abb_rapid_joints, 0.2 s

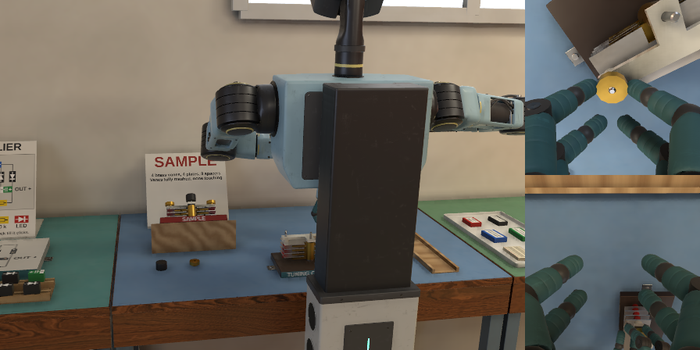R joints 61 76 -78 133 -103 79 56, 344 -241 158, 0 9 -100, -100 -1 0, 50, tips 18 -33 131, 19 33 131, -19 33 131, -19 -33 131. L joints 64 8 -96 107 -122 87 160, 305 -65 99, 7 -4 -100, 51 86 0, 23, tips 19 19 131, 19 -20 132, -19 -13 130, -19 12 130. Torso joints 757. Base. Camera -1187 435 666, 95 -19 -26, -19 -98 2
T_ROB_R: MoveAbsJ [60.9,76.2,-77.6,132.9,-103.4,78.7,56.1], vmax, fine, tool0;
T_ROB_R: g_MoveTo 50.1;
T_ROB_R: Set_thumb [18.5,-33.1,130.5];
T_ROB_R: Set_index [18.6,33.1,130.9];
T_ROB_R: Set_middle [-18.6,33.0,130.8];
T_ROB_R: Set_ring [-18.6,-33.1,130.7];
T_ROB_L: MoveAbsJ [64.2,8.3,-96.1,106.8,-121.8,86.8,159.9], vmax, fine, tool0;
T_ROB_L: g_MoveTo 23.4;
T_ROB_L: Set_thumb [18.8,19.4,131.4];
T_ROB_L: Set_index [18.6,-20.2,132.1];
T_ROB_L: Set_middle [-18.6,-12.6,129.6];
T_ROB_L: Set_ring [-18.6,12.5,129.6];
Set_torso [756.5];
Set_base [0.0,0.0,0.0];

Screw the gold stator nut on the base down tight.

T_ROB_R: MoveAbsJ [60.9,76.2,-77.6,132.9,-103.4,78.7,56.2], vmax, fine, tool0;
T_ROB_R: Set_index [18.6,33.2,131.0];
T_ROB_R: Set_middle [-18.6,33.1,130.9];
T_ROB_R: Set_ring [-18.6,-33.2,130.8];
T_ROB_L: MoveAbsJ [66.4,8.5,-97.8,107.4,-119.5,83.4,142.6], vmax, fine, tool0;
T_ROB_L: g_MoveTo 6.7;
T_ROB_L: Set_thumb [18.8,5.0,125.6];
T_ROB_L: Set_index [18.6,3.4,121.2];
T_ROB_L: Set_middle [-18.6,1.8,123.0];
T_ROB_L: Set_ring [-18.6,-1.0,122.9];
Set_base [-0.2,0.0,0.0];
